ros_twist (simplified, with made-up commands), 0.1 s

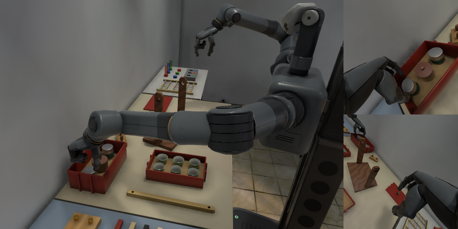R 481 -280 336, 0 0 -100, 88 48 -1, 28, tips 17 16 123, 26 77 125, 6 44 75, -13 41 67. L 623 449 97, 0 0 -100, -100 4 0, 32, tips 17 -13 124, 26 -79 125, 6 -44 73, -13 -41 64. Base. Camera 112 943 636, 35 -82 -46, -91 -41 4

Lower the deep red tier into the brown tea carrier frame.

right_twist: {linear: {x: 0.000, y: 0.000, z: 0.000}, angular: {x: 0.00, y: 0.00, z: 0.00}}
right_gripper: {position: 0.029}
right_thumb: {thumb_x: 0.000, thumb_y: 0.000, thumb_z: 0.000}
right_index: {index_x: 0.000, index_y: 0.000, index_z: 0.000}
right_middle: {middle_x: 0.000, middle_y: 0.000, middle_z: 0.000}
right_ring: {ring_x: 0.000, ring_y: 0.000, ring_z: 0.000}
left_twist: {linear: {x: 0.005, y: -0.004, z: 0.018}, angular: {x: 0.00, y: 0.00, z: 0.00}}
left_gripper: {position: 0.031}
left_thumb: {thumb_x: 0.000, thumb_y: 0.000, thumb_z: 0.000}
left_index: {index_x: 0.000, index_y: 0.000, index_z: 0.000}
left_middle: {middle_x: 0.000, middle_y: 0.000, middle_z: 0.000}
left_ring: {ring_x: 0.000, ring_y: 0.000, ring_z: 0.000}
cmd_vel: {linear: {x: 0.000, y: 0.000}, angular: {z: 0.00}}
